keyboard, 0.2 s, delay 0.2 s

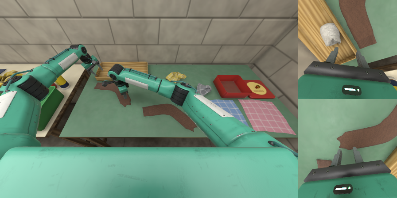R -177 572 442, 0 100 1, -46 -1 89, 37. L -421 543 668, 15 97 20, -68 25 -69, 59. Base. Head 0 54. Camera 660, 0 82 58, 100 0 0

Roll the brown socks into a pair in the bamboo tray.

R> f2 z3 L> a3 f3 s8 k2 e7 j2 x3
